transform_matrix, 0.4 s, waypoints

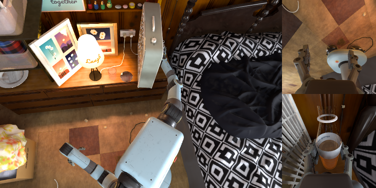R 470 -930 645, 50 -81 -30, -85 -52 0, 58. L 468 241 508, -16 0 -99, 0 -100 0, 104. Camera 124 183 1942, 16 -41 -90, -83 -55 10
right matrix: 0.160 -0.852 0.498 0.470 -0.258 -0.523 -0.812 -0.930 0.953 0.001 -0.303 0.645; gripper: 0.058
left matrix: 0.988 0.001 -0.156 0.468 0.001 -1.000 0.000 0.241 -0.156 0.000 -0.988 0.508; gripper: 0.104

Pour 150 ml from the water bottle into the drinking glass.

right matrix: 0.163 -0.852 0.497 0.468 -0.264 -0.523 -0.810 -0.929 0.951 0.000 -0.310 0.656; gripper: 0.057
left matrix: 0.989 0.002 -0.149 0.468 0.001 -1.000 -0.004 0.241 -0.149 0.004 -0.989 0.508
